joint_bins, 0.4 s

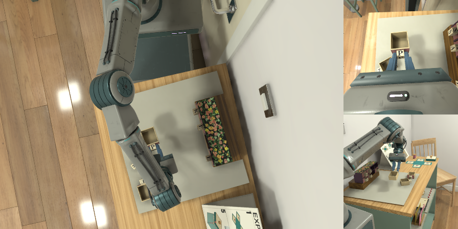R joints 16 65 42 63 -35 104 11, 583 8 907, -61 -15 -77, -23 97 -1, 20. Torso joints 514. Camera 559 80 2214, -7 0 -100, 9 100 -1

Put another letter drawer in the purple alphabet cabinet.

125 140 124 90 177 124 201 43 128
